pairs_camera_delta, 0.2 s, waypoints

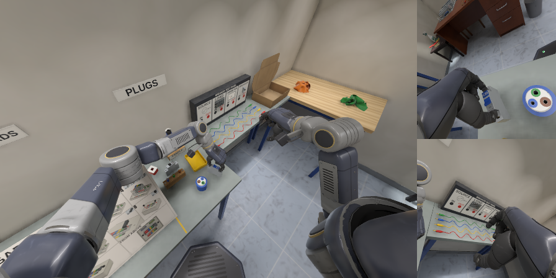R 218 -37 542, -11 35 93, -28 -91 31, 40, tips 15 9 124, 15 84 125, 6 44 74, -10 41 66, -22 40 59. L 36 143 720, -5 65 76, -89 -37 25, 25, tips 15 -18 124, 15 -73 125, 6 -43 68, -10 -41 61, -21 -40 55. Base. Camera 723, 0 -67 -74

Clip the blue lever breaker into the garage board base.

R: position x=+0 y=+0 z=+0 grip=+1 thumb thumb_x=+0 thumb_y=+0 thumb_z=+0 index index_x=+1 index_y=+1 index_z=+0 middle middle_x=+0 middle_y=+0 middle_z=+0 ring ring_x=+0 ring_y=+0 ring_z=-1 little little_x=+0 little_y=+0 little_z=-1 | L: position x=-2 y=-31 z=-36 rotation rx=-0.1 ry=-0.2 rz=-0.2 grip=-15 thumb thumb_x=+1 thumb_y=-14 thumb_z=-2 index index_x=+2 index_y=+13 index_z=-3 middle middle_x=+0 middle_y=+0 middle_z=-3 ring ring_x=+0 ring_y=-1 ring_z=-3 little little_x=+0 little_y=+0 little_z=-1 | base forward=+0 left=+0 turn_left=+0.0
